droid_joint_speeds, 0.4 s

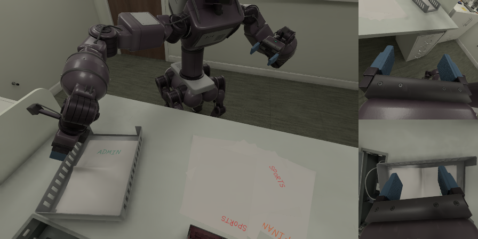R joints 90 103 -62 60 -112 88 100, 647 -815 920, -24 -56 -79, -92 40 -1, 78. L joints 54 46 0 144 -95 64 -1, 544 86 951, 16 -94 -30, -96 -22 18, 94. Torso joints 62. Camera 1112 -635 1373, -63 30 -72, 45 89 -2

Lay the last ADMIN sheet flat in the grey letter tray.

[0.27, -0.01, 0.20, 0.22, -0.19, 0.48, 0.04, 0.00, 0.00, 0.00, 0.00, 0.00, 0.00, 0.00, 0.00, 0.00, 0.000]
